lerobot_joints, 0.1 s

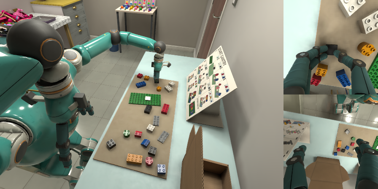R joints 12 131 65 111 -38 106 152, 311 -231 1117, 0 0 -100, 0 100 0, 126, tips 0 -75 146, 12 74 147, -12 74 147. L joints 100 84 -70 85 -83 86 -67, 562 405 829, 0 0 -100, -1 -100 0, 15, tips 0 16 144, 12 -16 146, -12 -16 146. Torso joints 352. Base. Camera 475 -449 1454, -1 74 -67, 100 3 2
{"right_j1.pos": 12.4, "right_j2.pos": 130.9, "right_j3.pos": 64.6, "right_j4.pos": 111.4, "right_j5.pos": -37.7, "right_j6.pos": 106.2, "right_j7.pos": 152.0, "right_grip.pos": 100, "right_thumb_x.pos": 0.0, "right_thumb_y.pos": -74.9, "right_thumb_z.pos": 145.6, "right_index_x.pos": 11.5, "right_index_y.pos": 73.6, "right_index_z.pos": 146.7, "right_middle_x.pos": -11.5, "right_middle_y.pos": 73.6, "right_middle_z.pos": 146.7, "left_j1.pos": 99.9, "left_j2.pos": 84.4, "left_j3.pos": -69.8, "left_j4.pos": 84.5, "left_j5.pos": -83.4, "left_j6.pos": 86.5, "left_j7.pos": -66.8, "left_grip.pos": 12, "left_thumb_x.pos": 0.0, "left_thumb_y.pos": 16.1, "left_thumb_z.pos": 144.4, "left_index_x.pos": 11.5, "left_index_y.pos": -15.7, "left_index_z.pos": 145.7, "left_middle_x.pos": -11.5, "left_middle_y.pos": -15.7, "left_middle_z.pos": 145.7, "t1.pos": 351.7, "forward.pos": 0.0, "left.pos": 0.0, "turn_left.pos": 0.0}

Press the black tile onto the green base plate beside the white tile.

{"right_j1.pos": 12.4, "right_j2.pos": 130.9, "right_j3.pos": 64.6, "right_j4.pos": 111.4, "right_j5.pos": -37.7, "right_j6.pos": 106.2, "right_j7.pos": 152.0, "right_grip.pos": 100, "right_thumb_x.pos": 0.0, "right_thumb_y.pos": -74.9, "right_thumb_z.pos": 145.6, "right_index_x.pos": 11.5, "right_index_y.pos": 73.6, "right_index_z.pos": 146.8, "right_middle_x.pos": -11.5, "right_middle_y.pos": 73.6, "right_middle_z.pos": 146.8, "left_j1.pos": 100.0, "left_j2.pos": 84.5, "left_j3.pos": -69.7, "left_j4.pos": 84.6, "left_j5.pos": -83.4, "left_j6.pos": 86.6, "left_j7.pos": -66.8, "left_grip.pos": 0, "left_thumb_x.pos": 0.0, "left_thumb_y.pos": 13.6, "left_thumb_z.pos": 143.6, "left_index_x.pos": 11.5, "left_index_y.pos": -13.6, "left_index_z.pos": 145.1, "left_middle_x.pos": -11.5, "left_middle_y.pos": -13.6, "left_middle_z.pos": 145.1, "t1.pos": 351.7, "forward.pos": 0.0, "left.pos": 0.0, "turn_left.pos": 0.0}
